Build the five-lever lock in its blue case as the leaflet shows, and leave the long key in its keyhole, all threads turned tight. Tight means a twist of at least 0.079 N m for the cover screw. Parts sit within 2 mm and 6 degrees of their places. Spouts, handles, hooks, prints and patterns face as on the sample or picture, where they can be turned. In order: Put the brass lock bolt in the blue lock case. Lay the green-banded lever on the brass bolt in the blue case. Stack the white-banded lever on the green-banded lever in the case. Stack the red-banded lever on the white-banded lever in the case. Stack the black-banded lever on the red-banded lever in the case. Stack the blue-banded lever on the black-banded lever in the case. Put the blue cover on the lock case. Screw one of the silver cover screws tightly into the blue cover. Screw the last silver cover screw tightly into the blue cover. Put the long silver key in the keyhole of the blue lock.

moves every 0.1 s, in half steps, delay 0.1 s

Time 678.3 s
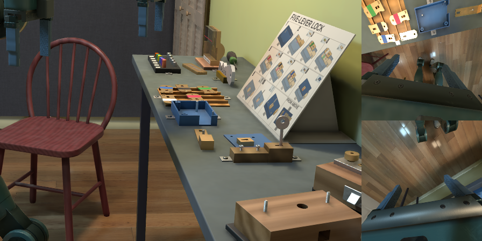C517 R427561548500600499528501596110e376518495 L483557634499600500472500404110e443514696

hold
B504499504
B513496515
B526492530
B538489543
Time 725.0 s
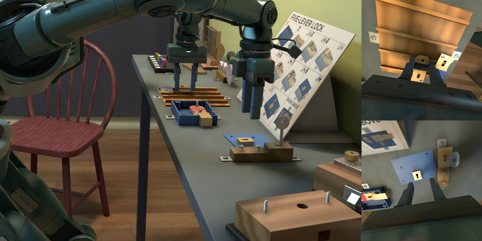C517 R542589566501600499525499403042e491518513 L507604677499600500401499484036e449526718

L501474496500518500500
L504464480500544500500
L505462465500568500500
L507470454500582500500
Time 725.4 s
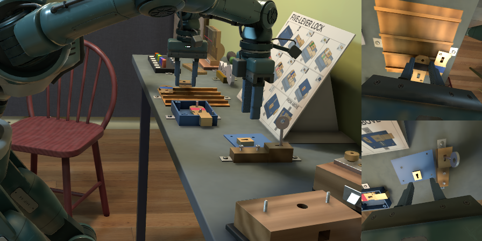C517 R542589566501600499525499403042e491518513 L507599676499600500400499500036e449525718

L509480450500588500500
L509490450500590500500e528494477
L507494453501590498500
L507498453501592498500
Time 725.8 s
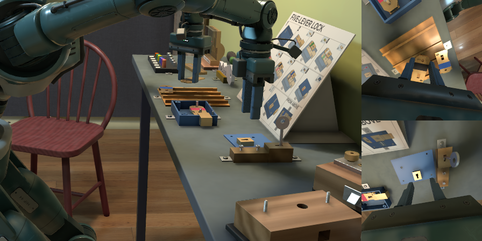C517 R542589566501600499525499403042e491518513 L509594665499600500420499560036e454524713

L507500455500592500500
L508500456500590500500
L508500456500590500500
L508498456500592500500e525504475
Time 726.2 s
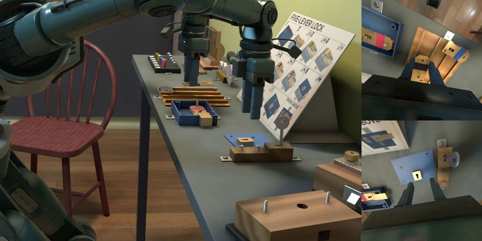C517 R542589566501600499525499403042e491518513 L511594656499600500475500597036e460525709

L508500458500592500500e523502475
L508500456499590497500e523504475
L507500453498590499500
L509500450500592500500
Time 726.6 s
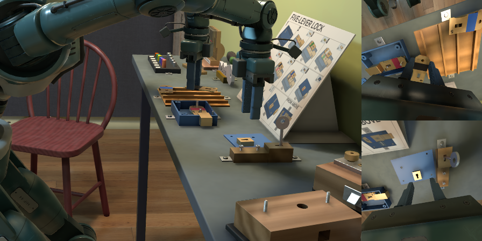C517 R542589566501600499525499403042e491518513 L512594646500600500542500591036e465526703

L509502448502592501500
L508506445500586500500
L508508445500578500500
L507514460500556500500
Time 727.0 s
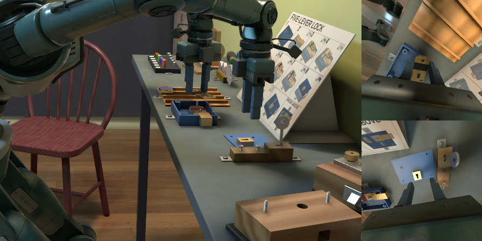C517 R542589566501600499525499403042e491518513 L514595635499600500589501545036e472529695

L505516476500534500500
L500512489498516499500
hold
hold
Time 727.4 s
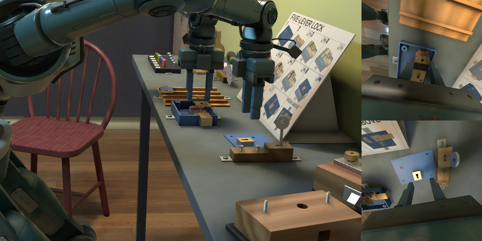C517 R542589566501600499525499403042e491518513 L515598629499600500599501517036e475532691

hold
L501502503502500501500
L500504506
L499506504502500501500
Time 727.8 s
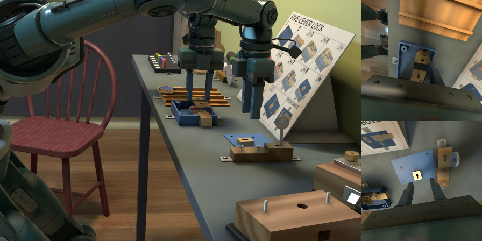C517 R542589566501600499525499403042e491518513 L515598629499600500599501517036e475532691

L499506502
L500506500
L500508500
L500508500
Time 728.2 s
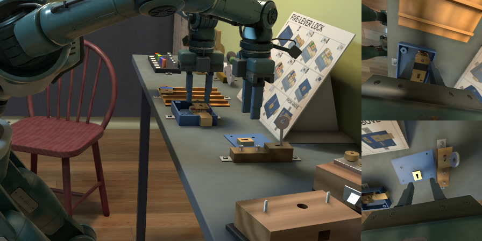C517 R542589566501600499525499403042e491518513 L515599630499600501599501517036e475532691

hold
L500502500
hold
hold
hold
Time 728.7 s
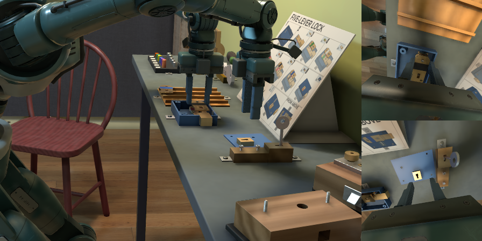C517 R542589566501600499525499403042e491518513 L515600630499600501599501517036e475533691

L500500500500500500510
L500500500500500500505
hold
hold
hold
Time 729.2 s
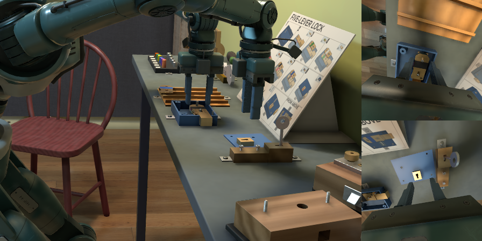C517 R542589566501600499525499403042e491518513 L515600630499600501599501517041e475533691

hold
L499488502
L497476507500502500503
L485472533e478478528
L472476560500504500500
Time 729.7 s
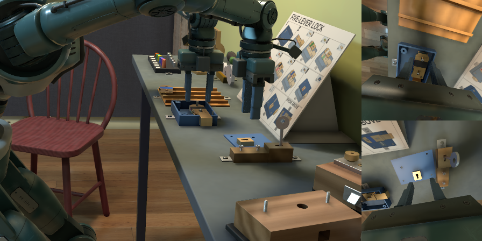C517 R542589566501600499525499403042e491518513 L515598630499600501599501516044e474532692

L466482581500506500500
L463492591500506500500
L460498592500506500500
L459500594500508500500
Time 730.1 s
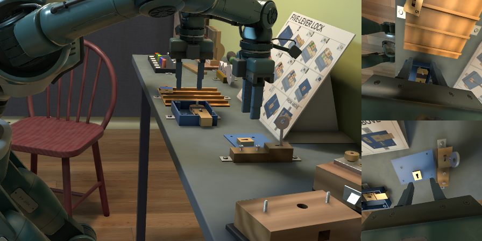C517 R542589566501600499525499403042e491518513 L508594646499600501599500513044e464530706

L459500594499508502500
L459502594499508502500e420510561
L463508591
L466516581502504501500
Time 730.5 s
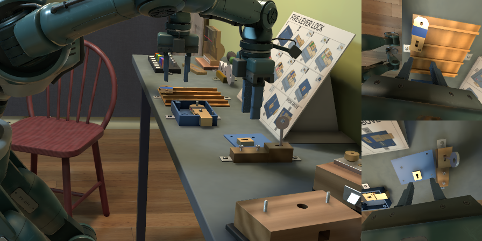C517 R542589566501600499525499403042e491518513 L499594666499600500600501507044e448532720

L476522555502504501500
L487524527
L496516509
hold
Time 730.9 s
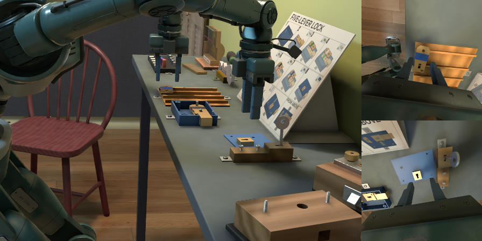C517 R542589566501600499525499403042e491518513 L494598679499600500600501504044e437536727

hold
hold
L499512502
L497522501499500502500
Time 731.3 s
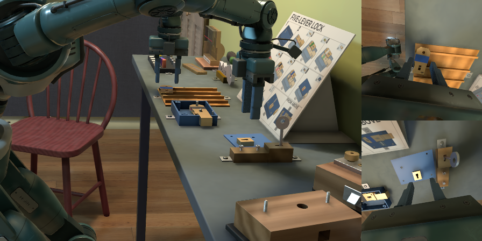C517 R542589566501600499525499403042e491518513 L494599679499600500600501505044e437536727

L497522501
L500516500
hold
hold
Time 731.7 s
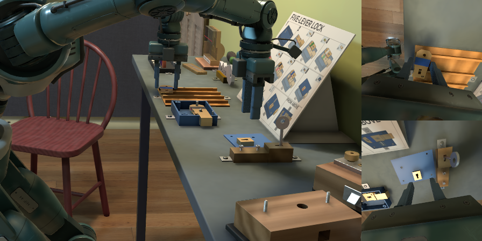C517 R542589566501600499525499403042e491518513 L493604679498600500600502504044e437538727

hold
L500500500500500500460
L500500500500500500460
L500500500500500500461
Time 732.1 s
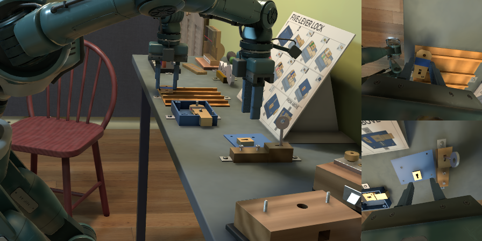C517 R542589566501600499525499403042e491518513 L493604679498600500600502505037e438538727

hold
L501492498
L501478496
L510462480500498500500
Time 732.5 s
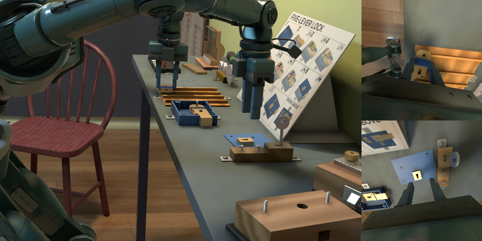C517 R542589566501600499525499403042e491518513 L493602679498600500600502505036e438538727

L521454452500496500500e539470477
L532460424500496500500e563466460
L538476408500494500500e576472448
L540490402500494500500e579480441
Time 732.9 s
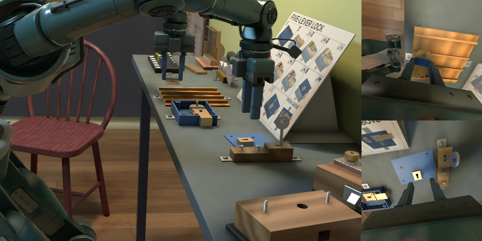C517 R542589566501600499525499403042e491518513 L498594667498600500600502507036e445533722

L541498400501494498500e581486430
L542500398499492497500e573488428
L542500398498492499500
L540502402498494499500
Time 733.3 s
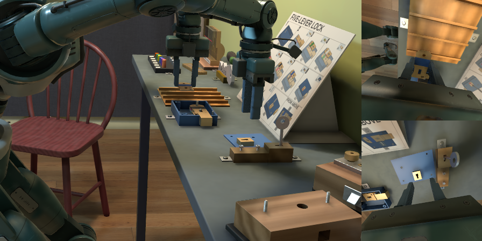C517 R542589566501600499525499403042e491518513 L507594646499600500599501513036e462529707

L539508406501496498500
L530514422501496498500
L520520450
L511518478498498499500
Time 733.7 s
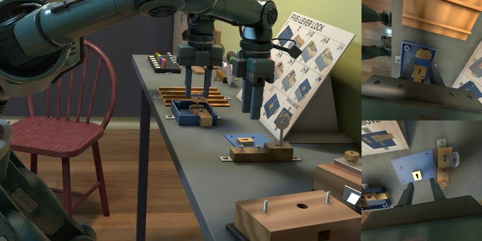C517 R542589566501600499525499403042e491518513 L515596627499600501599501516036e475530690

hold
L500500500
hold
hold
L501502503500502500500
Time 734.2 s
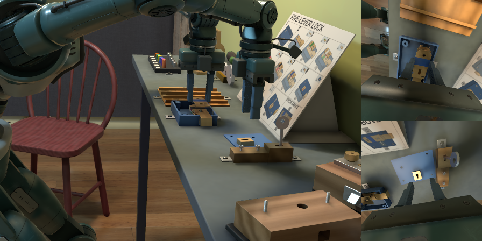C517 R542589566501600499525499403042e491518513 L516598626499600500599501517036e476531688

L500504504
L500506504
L499506502
L500506500
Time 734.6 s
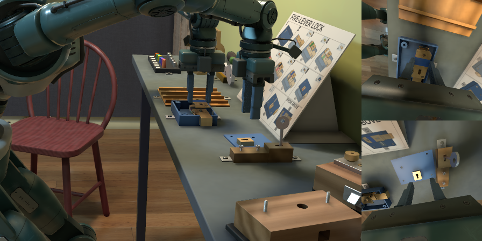C517 R542589566501600499525499403042e491518513 L516599626499600500599501516036e476531688

L500508500
L500508500
L500506500
hold
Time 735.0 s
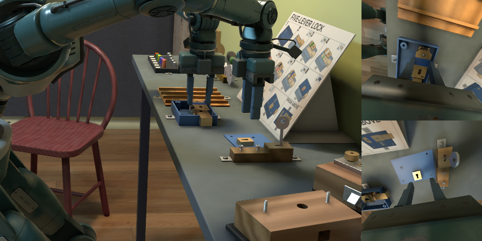C517 R542589566501600499525499403042e491518513 L516600626499600500599501516036e476532688

hold
hold
L500500500500500500510
L500500500500500500505
hold
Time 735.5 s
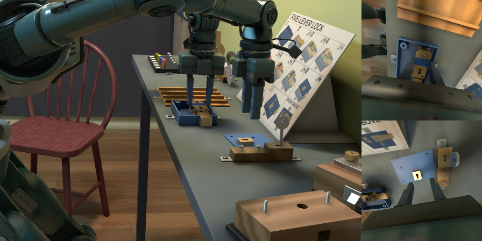C517 R542589566501600499525499403042e491518513 L516600626499600500599501516041e476532688

hold
hold
hold
R498508506 L500486500
R497520514 L500466500
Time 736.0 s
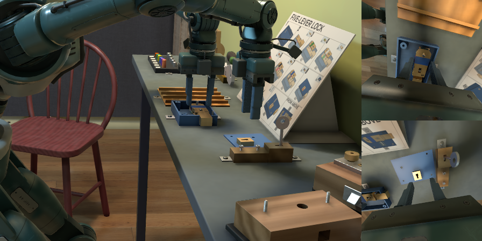C517 R542589566501600499525499403042e491518513 L516600626499600500599501516041e476532688

R495538518 L498436506
R498550516 L497412514
R499546508498500499500 L492404531e475454520
R499532502 L489410551e465456534
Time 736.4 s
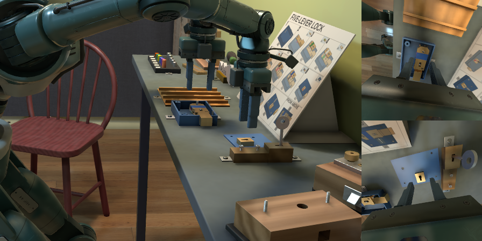C517 R541596569500600499525499403042e493521515 L515588628499600500599501516041e474527690

R499516502 L484434575
L478460596
L476484606
L477496609
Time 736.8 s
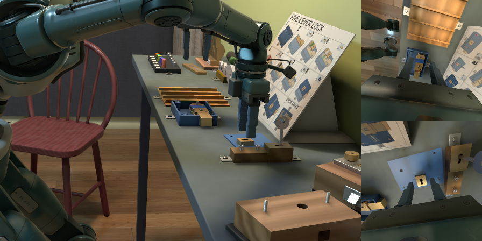C517 R541601570501600498526498403042e494523516 L512573643499600500599501516041e465521701

L476500611
L476500611e433514562
L476500611e431514555
L476500611e434518547
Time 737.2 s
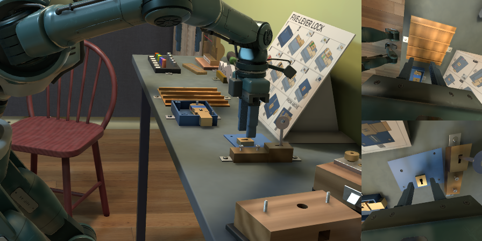C517 R541601570501600498526498403042e494523516 L507572667499600500599501516041e451525716

L477502609502498501500
L478502601
L483504577
L489504550
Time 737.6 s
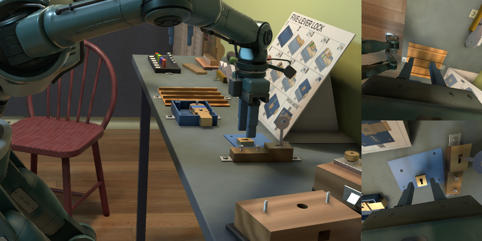C517 R541601570501600498526498403042e494523516 L501573690499600500599501517041e437529725

L495504524
hold
hold
hold
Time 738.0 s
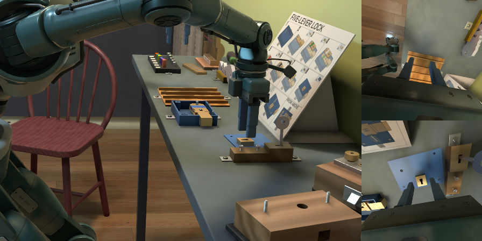C517 R541601570501600498526498403042e494523516 L500573696499600500599501517041e433531727

R500514500500498500500
R497528501501498503500
R497530501
R499520502
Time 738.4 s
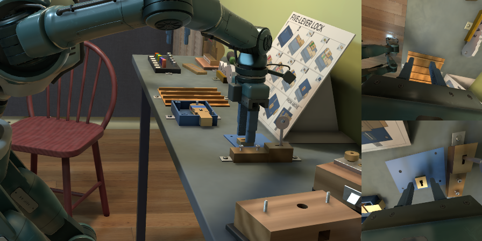C517 R541604570500600499526499404042e494524516 L500573696499600500599501517041e434531727

R500510500
hold
hold
hold
R500500500500500500460
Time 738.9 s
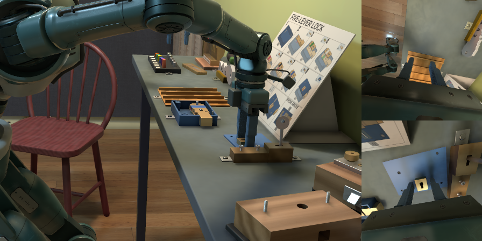C517 R541606570500600499526499404042e495526517 L500573696499600500599501517041e434531727

R500500500500500500460
R500500500500500500460
hold
hold
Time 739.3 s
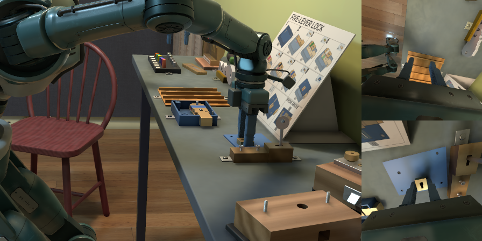C517 R541606570500600499526499404027e495526517 L500573696499600500599501517041e434531727

hold
R500492500
R499478502e495484502
R495456509501502498500
R483434521
